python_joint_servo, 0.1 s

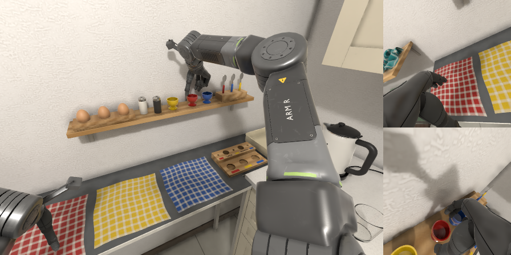R joints -36 132 23 59 95 -69 84, 532 -626 369, 25 3 -97, 13 -99 0, 68, tips 15 6 124, 24 88 126, 7 88 125, -10 41 66, -21 39 60. L joints 53 4 -49 95 15 -102 51, 512 -17 135, 0 0 -100, -100 0 0, 96, tips 15 12 123, 21 -106 124, 4 -106 125, -13 -107 122, -28 -104 102. Torso joints 387. Base. Head -49 30. Camera 52 -71 603, 57 -65 -50, -75 -66 0
right.servo_j([-0.629, 2.304, 0.398, 1.024, 1.653, -1.204, 1.471])
right.gripper.move(0.068)
right.move_thumb(0.015, 0.006, 0.124)
right.move_index(0.024, 0.088, 0.126)
right.move_middle(0.007, 0.088, 0.125)
right.move_ring(-0.010, 0.041, 0.066)
right.move_little(-0.021, 0.039, 0.060)
left.servo_j([0.921, 0.065, -0.855, 1.657, 0.253, -1.786, 0.886])
left.gripper.move(0.096)
left.move_thumb(0.015, 0.012, 0.123)
left.move_index(0.021, -0.106, 0.124)
left.move_middle(0.004, -0.106, 0.125)
left.move_ring(-0.013, -0.107, 0.122)
left.move_little(-0.028, -0.104, 0.102)
torso.move(0.387)
base.move(0.000, 0.000, 0.000)
head.move(-0.851, 0.519)

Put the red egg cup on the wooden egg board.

right.servo_j([-0.632, 2.302, 0.398, 1.025, 1.651, -1.201, 1.475])
right.move_index(0.024, 0.089, 0.126)
right.move_middle(0.007, 0.089, 0.125)
right.move_ring(-0.010, 0.040, 0.066)
right.move_little(-0.021, 0.040, 0.059)
left.servo_j([0.921, 0.065, -0.855, 1.656, 0.254, -1.785, 0.885])
